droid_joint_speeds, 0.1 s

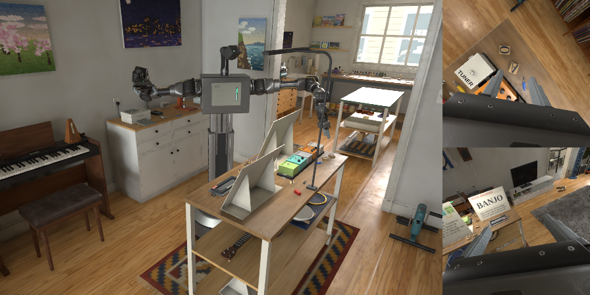R joints 115 126 -61 126 -65 35 -90, 280 -544 493, 87 36 -34, 39 -92 3, 110. L joints 125 79 -137 96 -80 -15 7, 390 681 193, 4 34 -94, 99 -13 0, 53. Torso joints 810. Base. Camera 2225 -359 893, -92 14 -38, 15 99 1

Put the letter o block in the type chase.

[0.02, 0.02, -0.04, 0.04, 0.01, -0.02, 0.00, 0.00, -0.36, 0.05, 0.40, -0.10, -0.03, -0.02, -0.06, 0.52, 0.013, 0.000, 0.000, 0.00]
